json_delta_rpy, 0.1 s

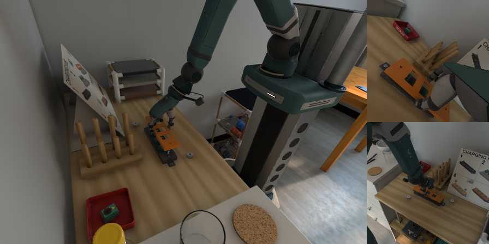R 545 4 849, -1 -6 -100, 100 7 -1, 33, tips 15 13 124, 15 78 125, 7 44 63. Camera 727 548 1298, -36 -73 -58, -92 39 8

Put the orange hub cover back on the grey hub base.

{"arm": {"position": {"x": 0.9, "y": 1.1, "z": -4.8}, "grip": 0.19}}
